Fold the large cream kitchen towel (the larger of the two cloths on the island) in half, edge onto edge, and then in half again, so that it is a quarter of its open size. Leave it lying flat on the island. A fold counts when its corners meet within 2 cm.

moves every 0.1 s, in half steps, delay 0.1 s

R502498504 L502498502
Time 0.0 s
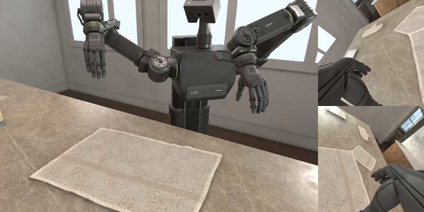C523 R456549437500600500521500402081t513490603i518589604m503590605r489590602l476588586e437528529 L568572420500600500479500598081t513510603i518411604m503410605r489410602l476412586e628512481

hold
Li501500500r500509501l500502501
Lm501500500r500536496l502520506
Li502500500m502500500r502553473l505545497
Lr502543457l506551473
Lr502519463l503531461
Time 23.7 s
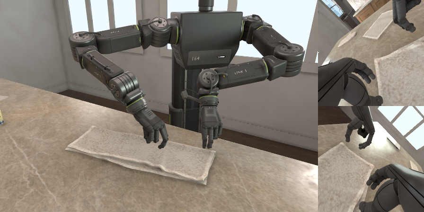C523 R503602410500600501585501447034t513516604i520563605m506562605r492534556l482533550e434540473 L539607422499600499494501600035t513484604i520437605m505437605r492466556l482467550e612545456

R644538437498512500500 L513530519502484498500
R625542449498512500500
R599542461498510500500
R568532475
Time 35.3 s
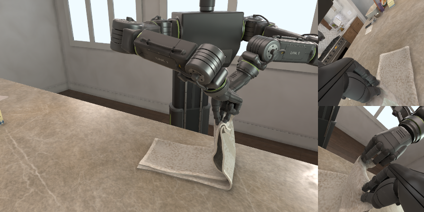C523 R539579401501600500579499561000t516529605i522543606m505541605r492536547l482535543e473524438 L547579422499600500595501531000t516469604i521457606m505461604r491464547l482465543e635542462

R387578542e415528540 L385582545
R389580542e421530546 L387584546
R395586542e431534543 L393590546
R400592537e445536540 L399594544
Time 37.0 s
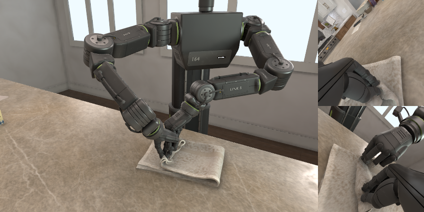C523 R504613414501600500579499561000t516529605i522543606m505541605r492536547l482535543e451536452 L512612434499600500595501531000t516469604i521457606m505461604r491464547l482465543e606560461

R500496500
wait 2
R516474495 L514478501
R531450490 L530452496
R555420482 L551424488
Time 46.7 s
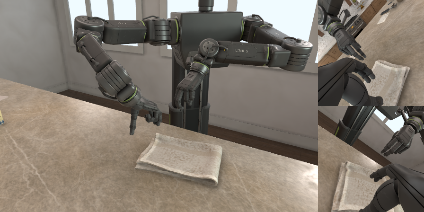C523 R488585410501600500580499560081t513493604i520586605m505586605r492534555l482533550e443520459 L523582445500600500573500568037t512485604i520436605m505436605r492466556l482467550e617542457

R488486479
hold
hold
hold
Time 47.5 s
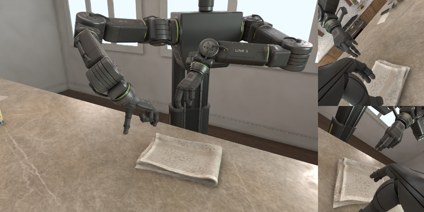C523 R486584407500600500583500556081t513493604i520586605m505586605r492534555l482533550e444519458 L523582445500600500573500568037t512485604i520436605m505436605r492466556l482467550e617542457

hold
hold
hold
hold
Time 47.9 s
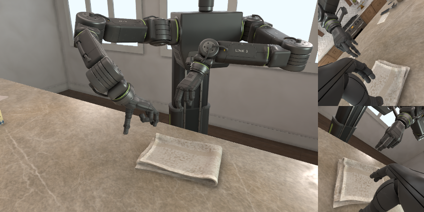C523 R486584407500600500583500556081t513493604i520586605m505586605r492534555l482533550e444519458 L523582445500600500573500568037t512485604i520436605m505436605r492466556l482467550e617542457

done
